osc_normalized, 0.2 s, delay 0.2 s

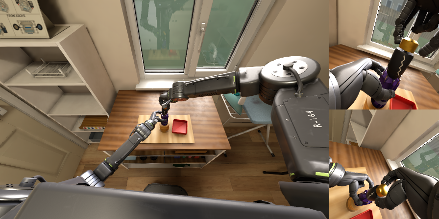R 534 38 267, -3 -2 -100, 77 63 -3, 36, tips 12 15 104, 20 64 105, 5 64 106, -8 34 52, -18 33 48. L 537 47 162, 41 -76 -50, -88 -47 0, 40, tips 13 -10 104, 20 -63 106, 5 -64 105, -8 -36 47, -18 -35 43. Base. Head 5 52. Camera 129 7 761, 61 5 -79, 8 -100 0

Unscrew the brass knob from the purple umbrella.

[0.004, 0.007, 0.000, 0.006, -0.003, -0.140, 0.12, 0.000, 0.000, 0.000, 0.000, 0.000, 0.000, 0.000, 0.000, 0.000, 0.000, 0.000, 0.000, 0.000, 0.000, 0.000, 0.000, 0.004, 0.000, 0.000, 0.000, 0.000, 0.36, 0.000, 0.000, 0.000, 0.000, 0.000, 0.000, 0.000, 0.000, 0.000, 0.000, 0.000, 0.000, 0.000, 0.000, 0.000, 0.000, 0.000, 0.000, 0.000, 0.000]
